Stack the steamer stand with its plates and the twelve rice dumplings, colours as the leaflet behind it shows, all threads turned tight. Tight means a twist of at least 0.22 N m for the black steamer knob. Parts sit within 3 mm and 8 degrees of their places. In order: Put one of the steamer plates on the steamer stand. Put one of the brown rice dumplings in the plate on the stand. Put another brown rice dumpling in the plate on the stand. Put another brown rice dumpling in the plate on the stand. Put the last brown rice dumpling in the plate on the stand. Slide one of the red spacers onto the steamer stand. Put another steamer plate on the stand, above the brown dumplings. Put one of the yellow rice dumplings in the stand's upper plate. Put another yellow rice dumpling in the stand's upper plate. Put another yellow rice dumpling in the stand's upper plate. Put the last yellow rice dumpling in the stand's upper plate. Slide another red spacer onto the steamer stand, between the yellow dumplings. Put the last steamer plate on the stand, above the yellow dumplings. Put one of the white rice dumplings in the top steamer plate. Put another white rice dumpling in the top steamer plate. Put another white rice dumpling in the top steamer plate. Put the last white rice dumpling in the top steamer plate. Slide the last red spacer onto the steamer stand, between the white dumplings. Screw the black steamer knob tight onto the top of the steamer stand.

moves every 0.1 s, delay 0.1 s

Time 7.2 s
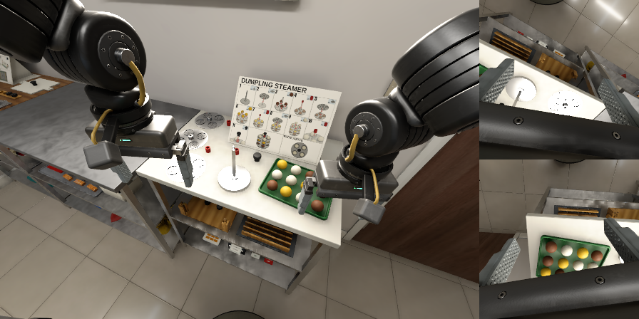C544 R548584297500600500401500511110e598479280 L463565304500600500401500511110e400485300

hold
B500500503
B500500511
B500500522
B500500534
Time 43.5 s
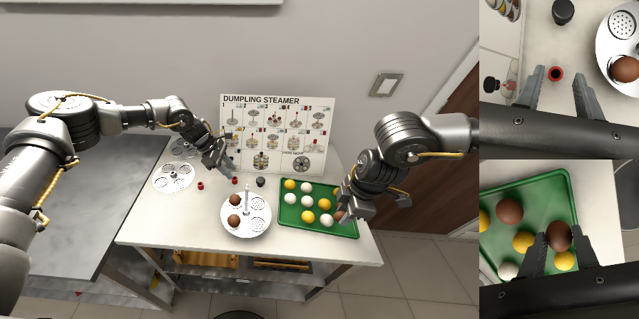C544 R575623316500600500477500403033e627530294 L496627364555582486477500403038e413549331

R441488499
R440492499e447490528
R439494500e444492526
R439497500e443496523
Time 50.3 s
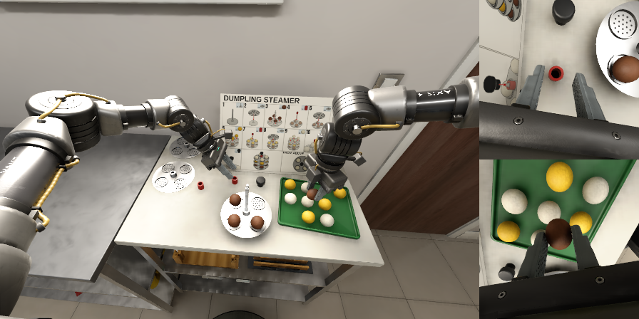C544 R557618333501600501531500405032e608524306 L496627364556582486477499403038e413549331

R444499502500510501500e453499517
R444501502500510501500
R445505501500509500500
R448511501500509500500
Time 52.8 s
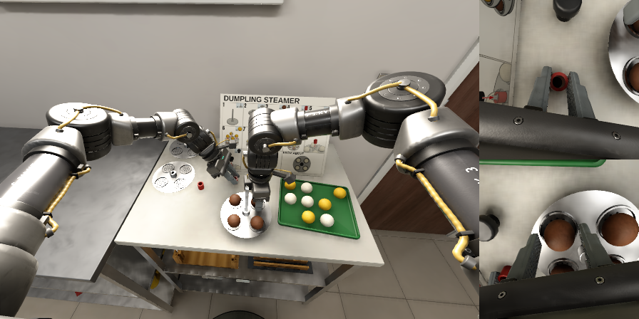C544 R516632335501600500503500400050e569537319 L500637363556582487477501403021e417556331

R500481500e502485498 L501483494
R503467499e506475496 L504469487
R508458497500499500500e511466493 L506459477
R517459494500496500500e518459489 L508454470499500500500e486471496
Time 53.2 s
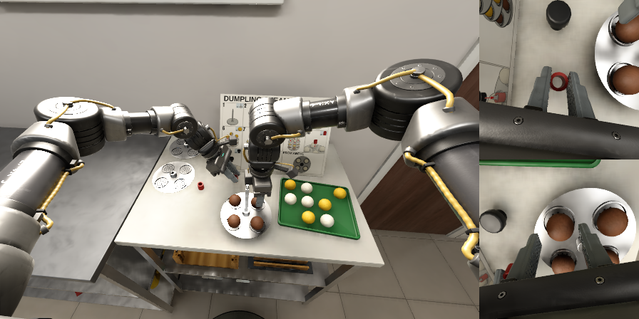C544 R517623334501600500503500400050e570532317 L500629359556582487477501403021e415552331

R528467491500491500500e526461487 L509452466
R539482489499486500500 L510451464
R548497487499484500500 L511451463
R553509486499483500500 L511453463
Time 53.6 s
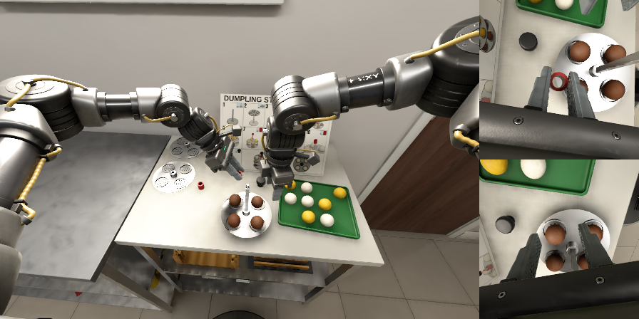C544 R529612331500600500517500401050e580518313 L504610346556582487478500403021e409541330

R555516485500482500500 L511454463
R551522486500482500500 L509461465
R545526487499483500500 L508469469
R535528490499485500500 L506482475
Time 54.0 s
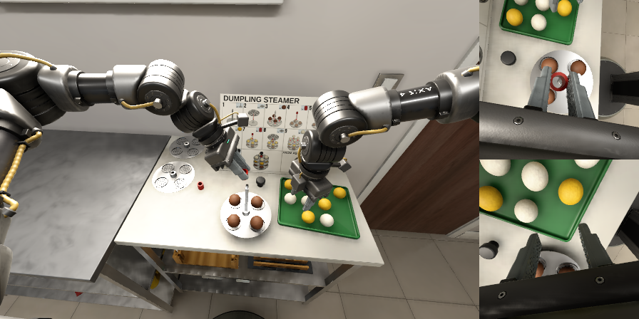C544 R549619325500600501540501408050e599521309 L507593332556582487477500403021e407531327

R522526495500489500500 L505496484
R510519498500493500500 L502504492
R503509499 L500504497
hold
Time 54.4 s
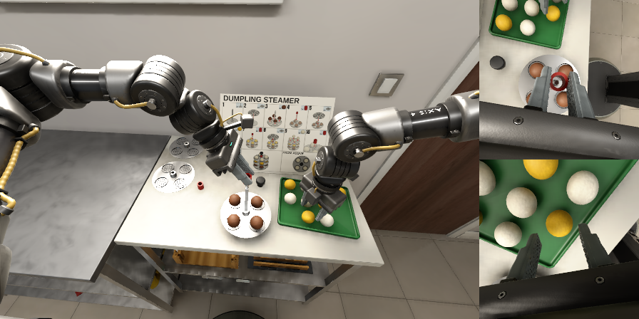C544 R557628323499600500553500415050e608528306 L508591326556582487477500403021e407528327

L500500499
hold
hold
hold
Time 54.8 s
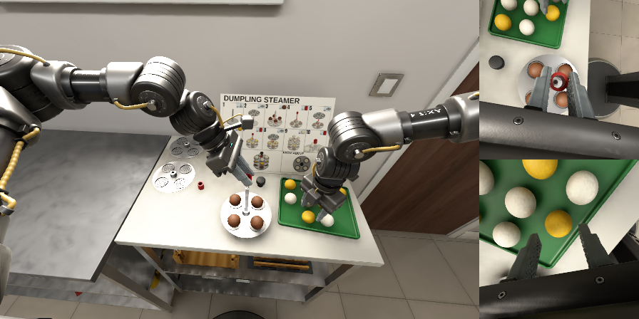C544 R557628323500600500553500415050e608528307 L509591326556582487477500403021e407529327

R496492498500507500500 L500509500
R493485495500515500500 L500519500
R490480493500519500500 L500532500
R490480492500520500500 L499540501501501500500e503522504
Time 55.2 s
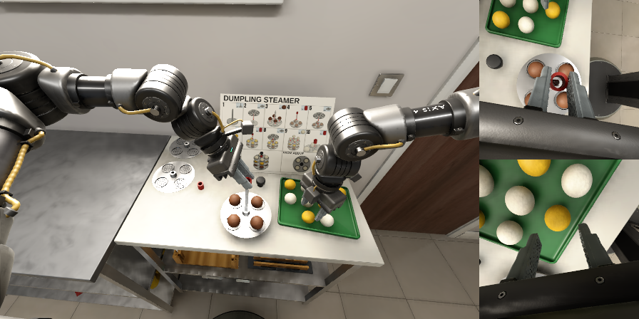C544 R556624322500600500542500409050e608527306 L509596326556582487477500403021e408531328

R491480493500520499500 L499546500e505527504
R491480493500520500500 L500547500
R491480493500519500500 L500545500500499500500
R491481493500519500500 L499541500
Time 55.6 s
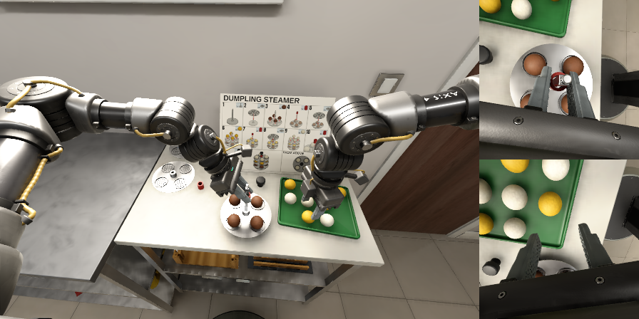C544 R552616319500600501516501401050e606521306 L509614326556582486476500403021e409541329

R491481492499518500500 L499531499
R492483493500517500500 L500521500
R495489496500511500500 L500511500
L500504500
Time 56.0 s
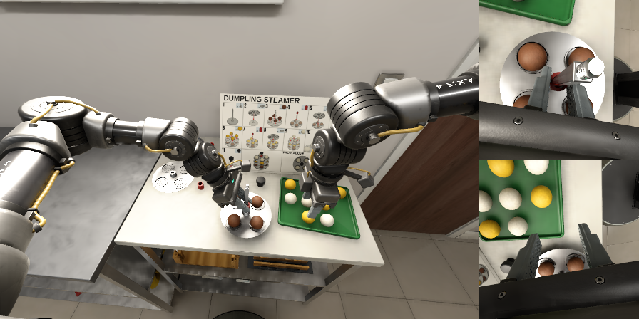C544 R549609316500600501492501400050e604516305 L509625326556582487477500403021e410551330

hold
hold
L500500500500500500517
R500500499
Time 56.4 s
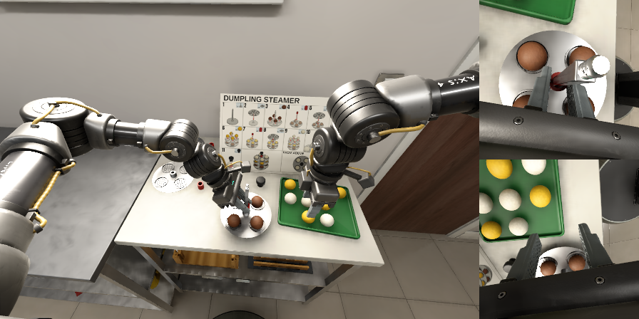C544 R548609316500600500490500400050e603516305 L509626326556582487477500403021e410552330

hold
hold
R495501504 L497495500
R487502510499500500500 L490486502
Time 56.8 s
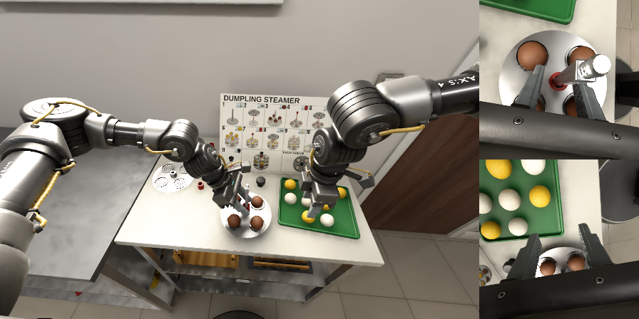C544 R548609316500600500490500400050e604516305 L509626326556582487477500403038e410552330

R477505517 L480476506
R468506523e466504514 L470471511500499500500
R461508527e459505515 L462471515499498501500
R457508529e455507515 L456476519499498500500
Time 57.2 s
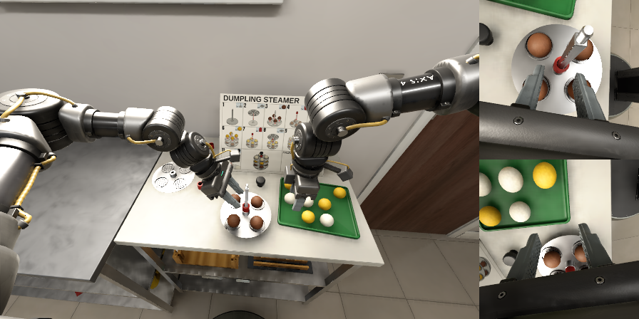C544 R539611323500600499490499400050e595517309 L500617329556582487478500403038e403546328

R455508530e452508513 L452483524500498500500
R454507530 L451490528500498500500
R453506528 L451497529500498501500
R453504524 L450501530500497501500
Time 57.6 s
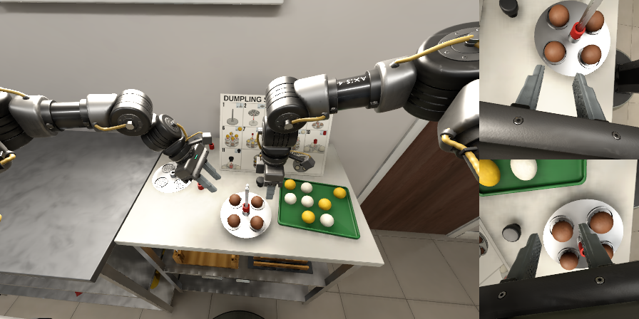C544 R522614335500600499490499400050e577520314 L482610339556582489481500402038e389541321

R457501517 L451506530500497500500e479497485
R464496507 L453508530500497500500
R471495498 L453510531
R476497490 L453511531500498501500
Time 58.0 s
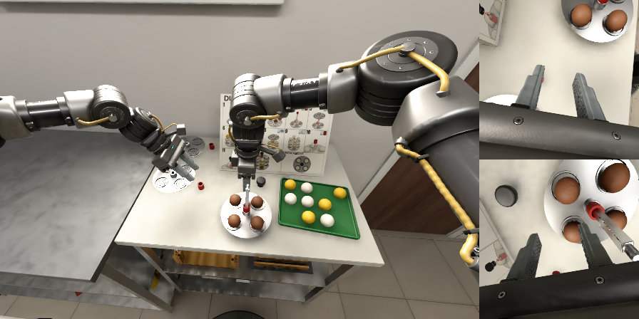C544 R506614341500600499490499400050e559523316 L463613351557582491484500401038e380540315

R481506488 L454514530500498501500
R486518490 L454516531500497501500
R491525493 L457518530500497500500
R496526497 L462520528
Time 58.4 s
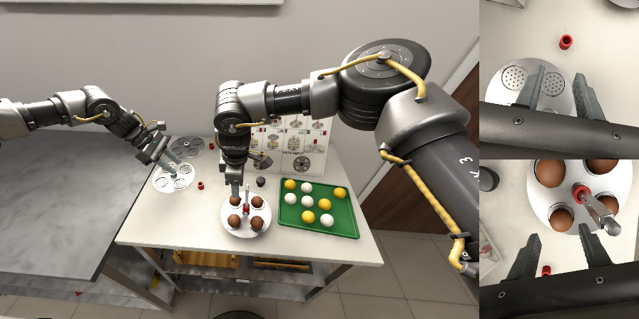C544 R499618337500600499490499400050e552525316 L445618364557582492487500401038e378541314

R499518499 L472522521500498501500
R500509499 L484521514
L494515507
L498508502
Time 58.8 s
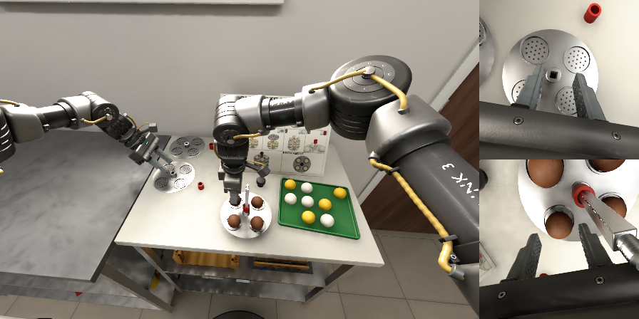C544 R498624336500600499490499400050e551531316 L435626372557582493489499401038e381545316

hold
hold
hold
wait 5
R500510501 L501499500
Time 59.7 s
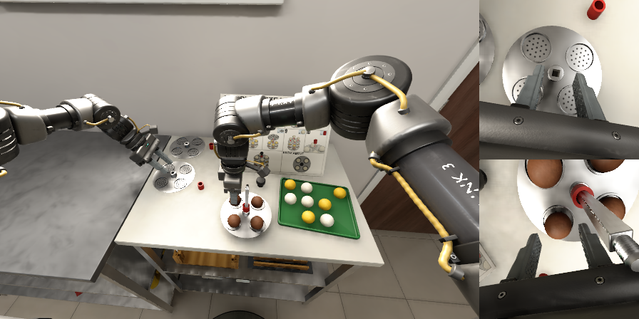C544 R498624336500600499490499400050e551531317 L435627372557582494490499401038e382546317

R500519502501500500500e497510501
R500523501
R499518501
R500510500
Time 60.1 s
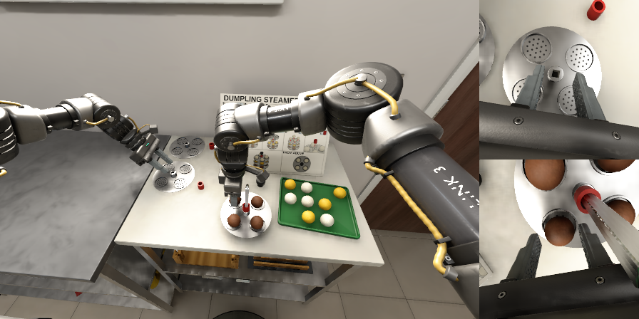C544 R498629337500600500490500400050e550534317 L435627372556582494490499401038e382546317

R500504500
hold
R500500500500500500481
hold
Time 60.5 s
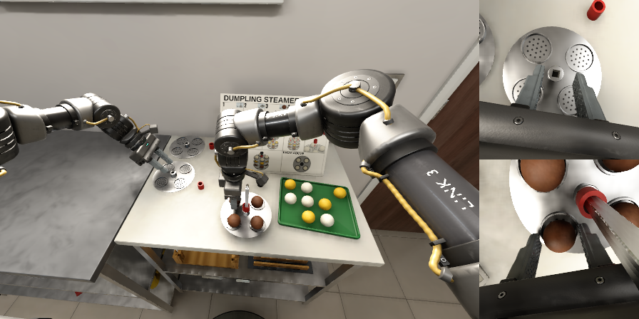C544 R498632337500600500490500400050e549536317 L435627372557582494490499401038e382546317

hold
hold
R500498499
R501492499
